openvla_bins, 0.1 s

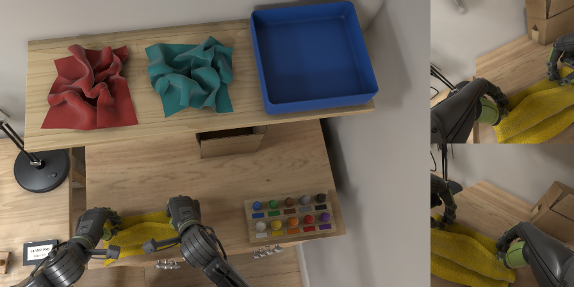R -114 198 1008, -26 36 90, -14 -93 33, 3, tips 15 38 124, 23 56 126, 7 56 125, -10 40 66, -21 39 60. L -265 219 997, 26 30 92, 13 93 -34, 3, tips 15 -38 124, 23 -55 125, 6 -56 125, -10 -40 66, -21 -39 59. Base. Camera 1044, 1 -32 -95

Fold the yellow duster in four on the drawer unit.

128 128 128 128 128 128 9 128 128 128 128 128 128 128 128 128 128 128 128 128 128 128 128 128 128 128 128 128 2 128 126 128 128 129 128 128 129 128 128 128 128 128 128 128 128 128 128
